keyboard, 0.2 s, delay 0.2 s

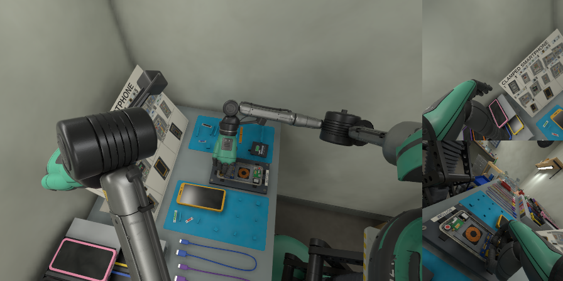R 55 747 371, -1 99 -11, -15 -11 -98, 4, tips 18 33 106, 18 61 108, 7 44 74, -10 40 66, -21 40 59. L -181 363 161, 0 100 0, 94 0 -35, 96, tips 15 12 123, 21 -106 124, 4 -106 125, -13 -107 122, -28 -104 102. Base. Camera 1617, -1 84 55, 100 1 0

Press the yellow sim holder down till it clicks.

R> f8
